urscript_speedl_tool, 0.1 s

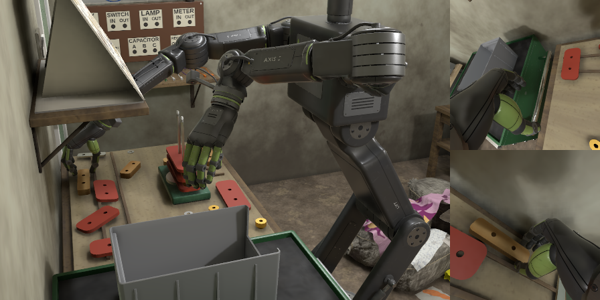R -404 595 1250, -6 100 -2, -95 -6 -30, 32, tips 14 22 124, 21 68 126, 4 69 125, -13 69 122, -28 73 109. L -46 446 918, 0 100 0, 54 -1 84, 78, tips 15 0 124, 21 -93 125, 4 -93 125, -12 -94 121, -27 -94 107. Base. Camera 630, 0 40 92, 100 1 0

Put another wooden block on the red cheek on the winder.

speedl(in_tool([0.000, 0.000, 0.000, 0.00, 0.00, 0.00]), a=5) # right
rq_move(214) # right
set_thumb([0.004, -0.029, 0.001]) # right
set_index([0.000, 0.000, 0.000]) # right
set_middle([0.000, 0.036, 0.000]) # right
set_ring([0.000, -0.018, 0.000]) # right
set_little([-0.001, -0.032, 0.000]) # right
speedl(in_tool([0.000, 0.000, 0.000, 0.00, 0.00, 0.00]), a=5) # left
rq_move(46) # left
set_thumb([0.000, 0.000, 0.000]) # left
set_index([0.000, 0.000, 0.000]) # left
set_middle([0.000, 0.000, 0.000]) # left
set_ring([0.000, 0.000, 0.000]) # left
set_little([0.000, 0.000, 0.000]) # left
set_base([0.000, 0.000, 0.00])
